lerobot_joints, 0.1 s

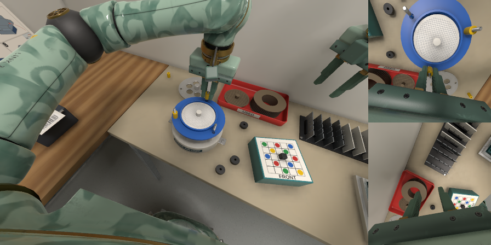R joints 130 42 -107 86 -108 110 63, 585 -258 166, 1 1 -100, -84 -54 -1, 42. L joints 107 19 -81 95 134 -123 -70, 517 43 114, 1 0 -100, 17 99 0, 13. Torso joints 187. Base. Head 17 56. Camera 205 21 407, 54 17 -83, 30 -95 0
{"right_j1.pos": 130.2, "right_j2.pos": 41.9, "right_j3.pos": -106.9, "right_j4.pos": 86.0, "right_j5.pos": -107.7, "right_j6.pos": 110.3, "right_j7.pos": 63.3, "right_grip.pos": 38, "left_j1.pos": 107.2, "left_j2.pos": 18.6, "left_j3.pos": -81.2, "left_j4.pos": 95.4, "left_j5.pos": 134.1, "left_j6.pos": -122.7, "left_j7.pos": -70.1, "left_grip.pos": 12, "t1.pos": 187.5, "forward.pos": 0.0, "left.pos": 0.0, "turn_left.pos": 0.0, "pan.pos": 17.3, "tilt.pos": 55.7}

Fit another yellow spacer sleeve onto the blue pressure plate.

{"right_j1.pos": 130.2, "right_j2.pos": 41.9, "right_j3.pos": -106.9, "right_j4.pos": 85.9, "right_j5.pos": -107.7, "right_j6.pos": 110.3, "right_j7.pos": 63.3, "right_grip.pos": 38, "left_j1.pos": 107.1, "left_j2.pos": 18.5, "left_j3.pos": -81.2, "left_j4.pos": 95.1, "left_j5.pos": 134.0, "left_j6.pos": -122.7, "left_j7.pos": -70.3, "left_grip.pos": 5, "t1.pos": 187.6, "forward.pos": -0.1, "left.pos": 0.1, "turn_left.pos": 0.0, "pan.pos": 17.3, "tilt.pos": 55.7}
